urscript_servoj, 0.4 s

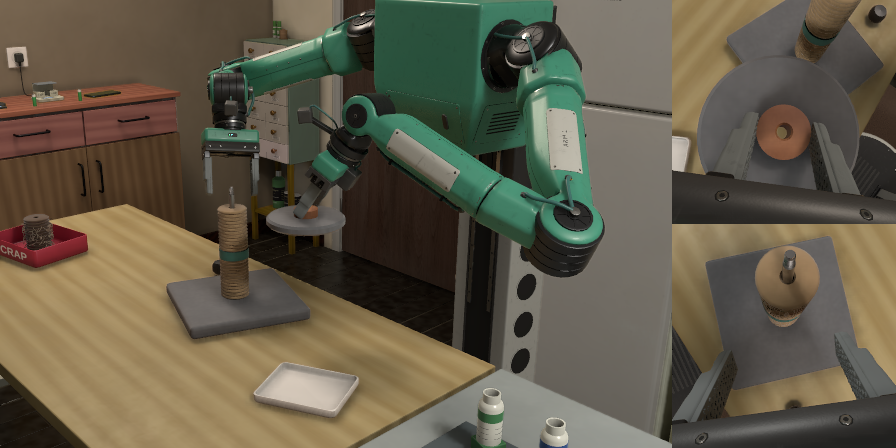R joints 58 54 -66 124 -108 71 -11, 508 -153 227, 21 40 -89, 96 -27 11, 81. L joints 43 41 -49 130 -121 82 12, 483 90 248, 29 -47 -83, -85 -53 1, 42. Torso joints 734. Base. Camera 1205 1215 659, -54 -78 -32, -82 57 0
servoj([1.0158, 0.9407, -1.1535, 2.1652, -1.8886, 1.2321, -0.1833]) # right
rq_move(67) # right
servoj([0.7483, 0.7219, -0.8516, 2.2738, -2.1064, 1.4272, 0.2060]) # left
rq_move(157) # left
set_torso([0.734])
set_base([0.000, 0.000, 0.0000])

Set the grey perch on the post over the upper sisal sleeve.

servoj([1.0342, 0.9643, -1.1891, 2.1161, -1.7953, 1.2755, -0.5546]) # right
servoj([0.9500, 0.5042, -0.8876, 2.1576, -2.0302, 1.5526, 0.2278]) # left
rq_move(170) # left
set_base([0.000, 0.000, -0.0003])
